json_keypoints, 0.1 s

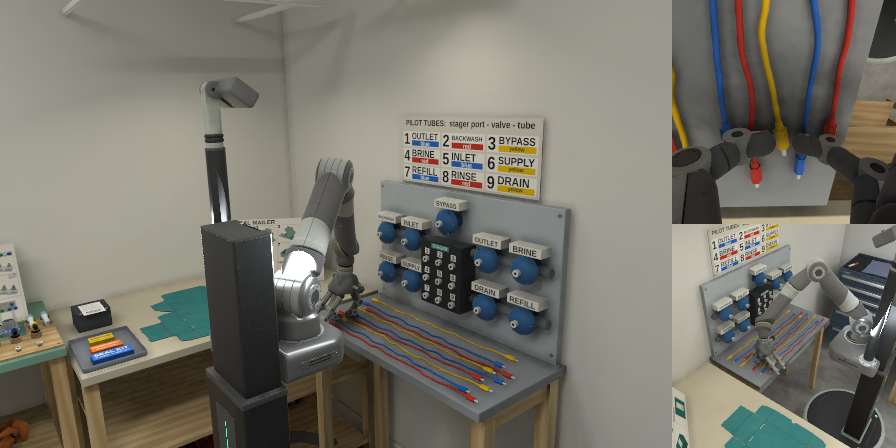R 462 342 16, -5 4 -100, -100 1 5, 16, tips 0 -21 158, 30 125 157, 0 18 160, -30 125 157. Base. Camera -611 -1155 810, 56 80 -23, 81 -58 -4
{"arm": {"points": [467.8, 337.5, 136.1, 479.8, 342.3, 15.5, 444.2, 342.5, 17.2], "thumb": [0.0, -20.6, 157.9], "index": [30.3, 124.7, 157.0], "middle": [0.0, 18.4, 160.0], "ring": [-30.3, 124.7, 157.0]}, "base": [0.0, 0.0, 0.000]}

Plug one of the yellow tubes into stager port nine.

{"arm": {"points": [453.2, 334.4, 129.6, 465.4, 339.5, 9.0, 429.7, 339.6, 10.7], "thumb": [0.0, -20.7, 157.8], "index": [30.3, 124.5, 157.2], "middle": [0.0, 18.3, 159.9], "ring": [-30.3, 124.5, 157.2]}}
